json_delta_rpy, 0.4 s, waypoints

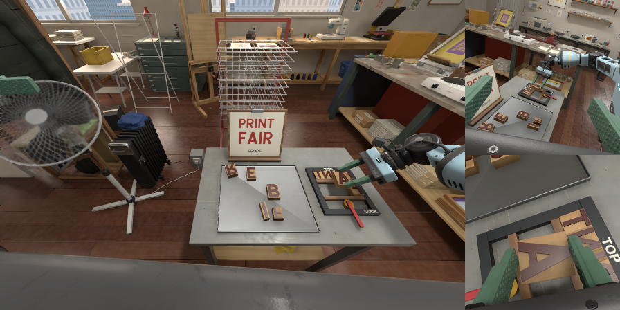R 493 -388 84, 5 67 -74, 100 -7 0, 58. L 275 291 456, 36 -93 -7, -93 -36 -1, 110. Base. Camera 124 5 542, 71 4 -71, 6 -100 0

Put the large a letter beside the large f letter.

{"right": {"position": {"x": -6.7, "y": -22.2, "z": -24.8}, "rotation": {"roll": 0.2, "pitch": 0.0, "yaw": 7.3}, "grip": 0.45}, "left": {"position": {"x": -0.1, "y": 0.3, "z": -0.7}, "rotation": {"roll": 0.1, "pitch": 0.1, "yaw": 0.3}}, "base": {"forward": 0.1, "left": 0.3, "turn_left": 0.0}}
